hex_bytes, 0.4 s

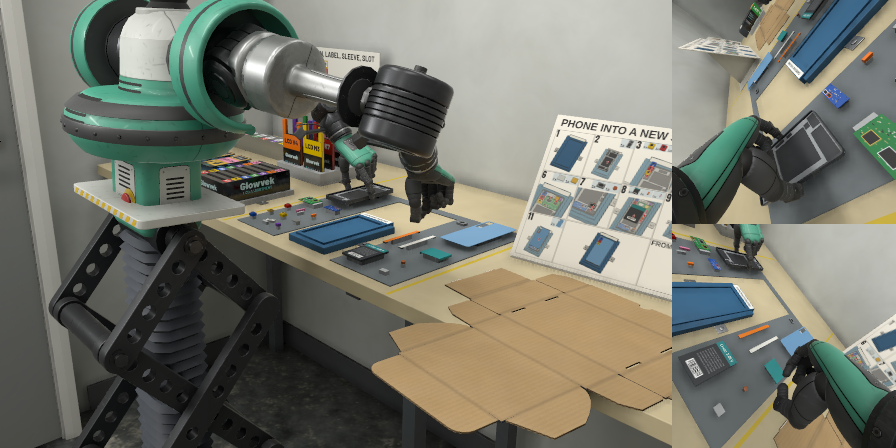R 156 427 1275, 1 100 1, 43 -1 90, 2, tips 17 34 107, 18 60 108, 6 43 75, -10 40 66, -21 39 60. L 55 495 1726, 15 98 14, -64 -1 77, 49, tips 15 -4 125, 15 -92 126, 6 -44 66, -10 -40 59, -21 -39 53. Base. Camera 522, 0 32 95, 100 1 0

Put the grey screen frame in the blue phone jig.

800800800800800800F82800800800800800800800800800800800800800800800A0B61566081B7DE809A5D8008008008008008008007F27D68027EC7EF7FB7F27F2800800800
